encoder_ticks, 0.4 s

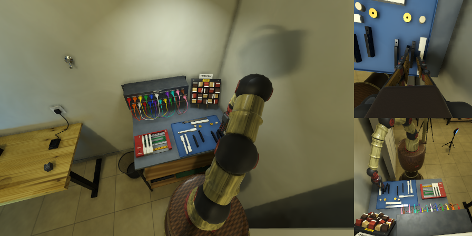R joints 58 27 33 83 1 37 -49, 348 -510 94, 1 1 -100, -18 -98 -1, 21. Torso joints 276. Base. Camera 40 141 964, 54 -35 -77, -55 -84 0
2713,2361,2418,2996,2064,2466,1485,21,276,0,0,2048

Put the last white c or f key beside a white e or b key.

2743,2416,2413,2948,2051,2462,1571,21,276,0,0,2048
